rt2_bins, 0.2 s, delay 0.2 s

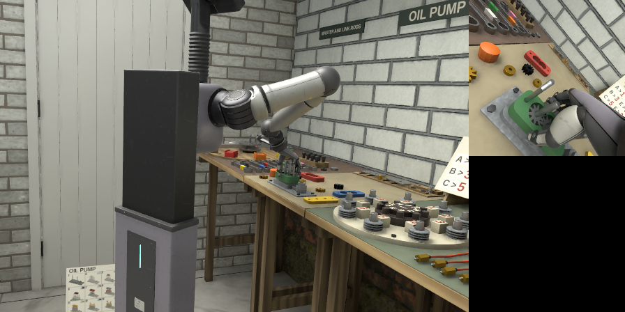R 430 -130 900, 3 5 -100, 87 -49 0, 46, tips 13 10 105, 18 69 105, 4 69 105, -10 69 102. Base. Camera -897 -892 1203, 78 60 -16, 62 -79 6

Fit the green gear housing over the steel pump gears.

0 128 128 128 128 128 128 153 127 112 131 128 137 129 129 133 129 128 130 129 128 128 128
